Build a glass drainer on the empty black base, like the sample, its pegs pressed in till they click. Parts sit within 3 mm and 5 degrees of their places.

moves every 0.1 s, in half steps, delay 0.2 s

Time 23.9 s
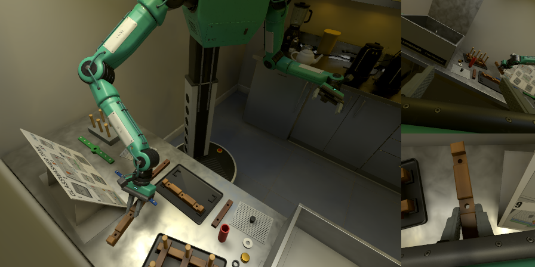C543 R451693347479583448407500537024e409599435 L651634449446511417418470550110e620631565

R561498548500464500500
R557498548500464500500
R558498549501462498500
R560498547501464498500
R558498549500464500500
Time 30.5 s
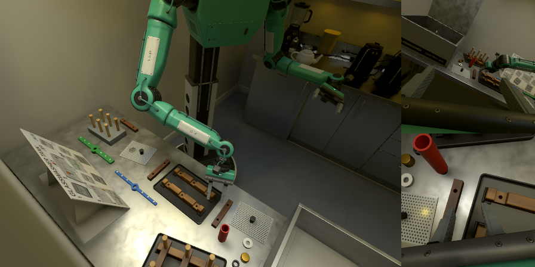C543 R528695360482583448405500532044e459625431 L651634449446511417418470550110e620631565

R522496474500534500500
R518498479500530500500
R512498487498522499500
R506498495498512499500
R501498498500504500500
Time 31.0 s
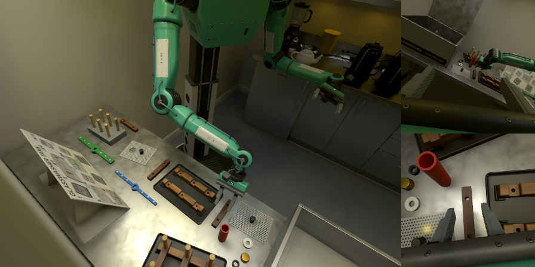C543 R534695353468583455419500558044e477624428 L651634449446511417418470550110e620631565

hold
hold
hold
R496518502
R495540504
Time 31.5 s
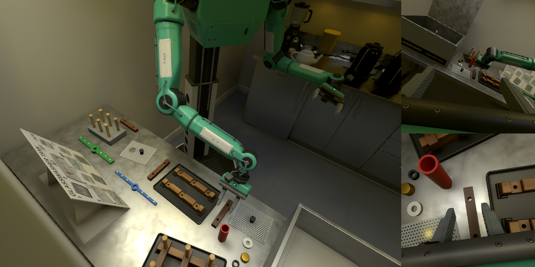C543 R534695353467583456420500560044e479624428 L651634449446510417418470550110e620631565

R495550504
R496550502
R499544502
R499534502
R499518502
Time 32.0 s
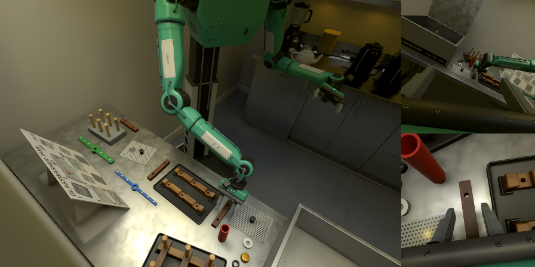C543 R534708353467583456420500560044e484624430 L651634449446511417418470550110e620631565

hold
hold
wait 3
R496498499
hold
hold
